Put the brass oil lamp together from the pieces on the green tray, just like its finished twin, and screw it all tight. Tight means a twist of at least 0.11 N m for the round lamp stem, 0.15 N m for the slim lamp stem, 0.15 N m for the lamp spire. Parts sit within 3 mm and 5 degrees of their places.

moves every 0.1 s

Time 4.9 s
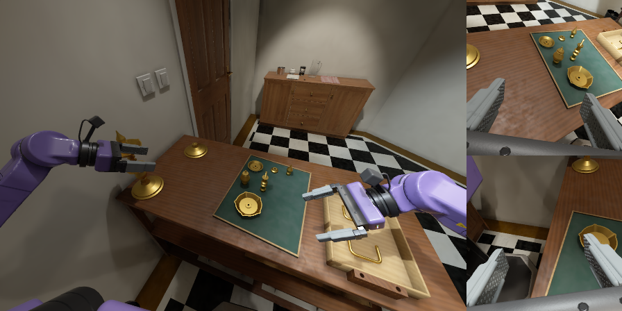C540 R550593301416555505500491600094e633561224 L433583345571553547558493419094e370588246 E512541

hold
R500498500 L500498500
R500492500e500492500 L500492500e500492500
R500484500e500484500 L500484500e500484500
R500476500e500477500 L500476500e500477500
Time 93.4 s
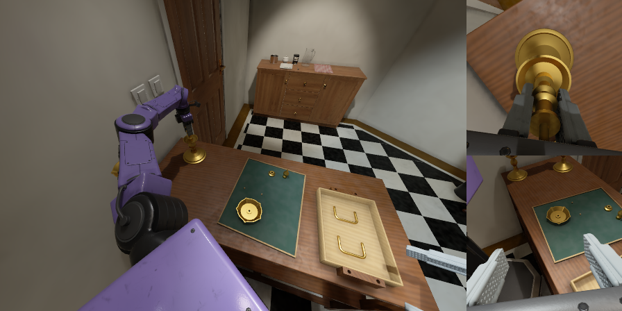C546 R582591261435555552558491581094e605559149 L438635426500600500549500413029e428570344 E548546

L500500500500565500500
L500500500500565500500
L500500500500553500500
L500500500500532500500
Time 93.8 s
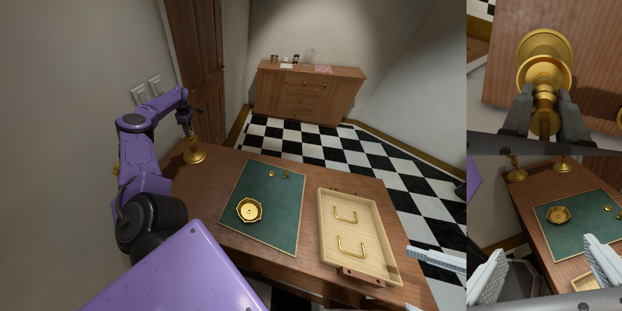C545 R582591261435555552558491581094e605559149 L438635427500600500478500402029e428570344 E548546

L500500500500513500500
hold
hold
hold
L500500500500501500514
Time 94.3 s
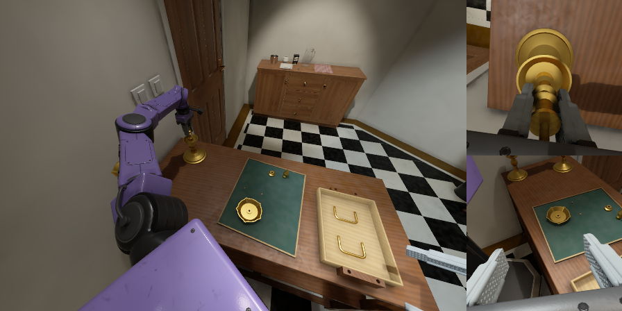C545 R582591261435555552558491581094e605559149 L438635427500600500473500404029e428570344 E548546

L500500500500501500511
hold
hold
hold
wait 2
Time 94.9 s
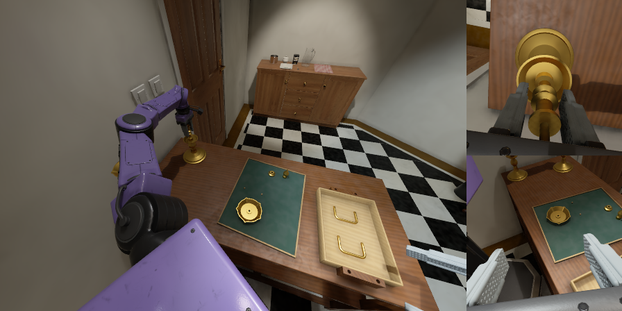C545 R582591261435555552558491581094e605559149 L438635427500600500472500404040e428570344 E548546

Re500499500 Le498506499
hold
Re500499500 Le498509499
hold
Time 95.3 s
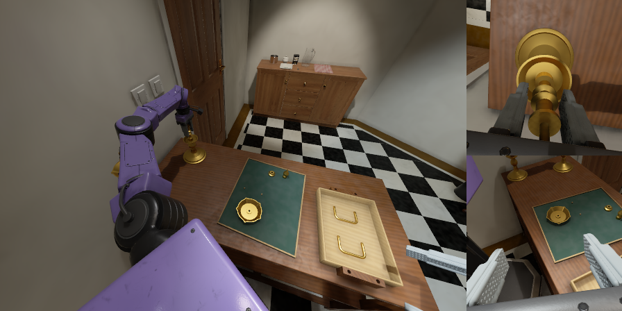C545 R582591261435555552558491581094e605559149 L438635427500600500472500404040e428572344 E548546

Re500500499 Le498508499
hold
Re500500499 L500500499e499507499
Le500505500
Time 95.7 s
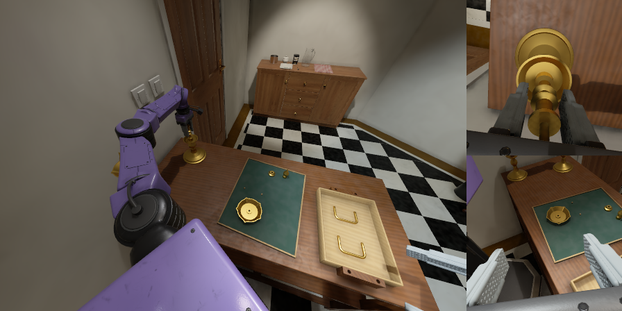C545 R582591261435555552558491581094e605559149 L438635427500600500472500404040e427574343 E548546

hold
Le501505500
hold
Re501500500 Le500509500
